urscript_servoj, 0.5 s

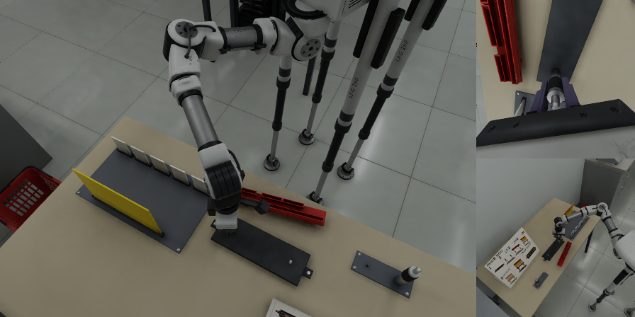R joints 21 107 -101 96 -74 78 112, 719 232 80, 0 0 -100, 64 77 0, 26. Torso joints 557. Base. Camera 882 501 869, -33 -43 -84, -76 64 -3
servoj([0.3684, 1.8677, -1.7664, 1.6789, -1.2889, 1.3535, 1.9487])
rq_move(195)
set_torso([0.557])
set_base([0.000, 0.000, 0.0000])

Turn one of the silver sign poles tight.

servoj([0.3513, 1.9164, -1.8154, 1.6722, -1.2362, 1.3151, 2.7257])
rq_move(160)
set_base([0.000, 0.000, 0.0001])
